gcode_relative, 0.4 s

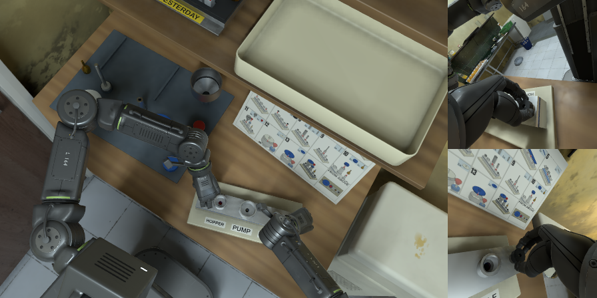R 494 -210 91, 1 0 -100, 91 -41 1, 19, tips 7 23 104, 21 55 105, 5 55 105, -9 36 47, -18 35 42. L 389 40 90, 0 0 -100, 51 86 0, 16, tips 16 -25 104, 20 -54 105, 6 -55 105, -9 -36 47, -18 -35 43. Base. Camera 182 -125 1251, 29 17 -94, 60 -80 5

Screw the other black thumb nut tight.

T1 G91 G1 X-0.4 Y-0.6 Z-0.3 A-0.1 B0.5 C31.3 S26.8
T1 M100 (thumb) 1.5 -6.1 0.3
T1 M100 (index) 0.1 5.8 0.2
T1 M100 (middle) 0.1 5.1 0.3
T1 M100 (ring) 0.0 -0.6 1.6
T1 M100 (little) -0.2 -0.5 1.5
T2 G91 G1 X0.0 Y0.0 Z0.0 A0.0 B0.0 C0.0 S1.9
